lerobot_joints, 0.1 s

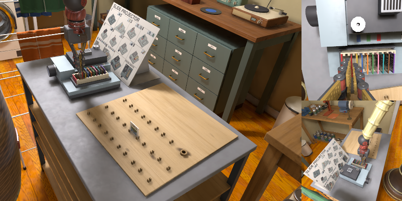R joints -41 37 32 84 0 26 -53, 483 391 118, 1 1 -100, 100 6 2, 2. Torso joints 396. Base. Camera 226 -590 671, 44 69 -58, 87 -48 10
{"j1.pos": -40.7, "j2.pos": 37.2, "j3.pos": 31.6, "j4.pos": 83.8, "j5.pos": 0.1, "j6.pos": 25.9, "j7.pos": -53.0, "grip.pos": 1, "t1.pos": 395.8, "forward.pos": 0.0, "left.pos": 0.0, "turn_left.pos": 0.0}

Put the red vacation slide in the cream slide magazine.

{"j1.pos": -40.7, "j2.pos": 37.6, "j3.pos": 31.8, "j4.pos": 83.6, "j5.pos": 0.4, "j6.pos": 25.5, "j7.pos": -53.1, "grip.pos": 0, "t1.pos": 395.8, "forward.pos": 0.0, "left.pos": 0.1, "turn_left.pos": 0.0}
